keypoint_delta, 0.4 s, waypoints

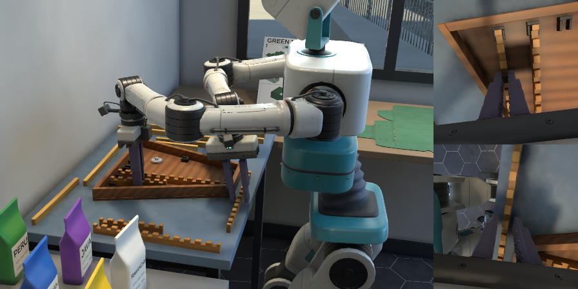R 79 747 1424, 17 99 -3, -96 17 21, 26. L -195 731 1480, 6 100 -1, 21 0 98, 9. Base. Camera 1617, 1 39 92, 100 -2 0

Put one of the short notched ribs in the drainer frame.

R500500500500500500500500500 L509508498482500495486500513 B500500500
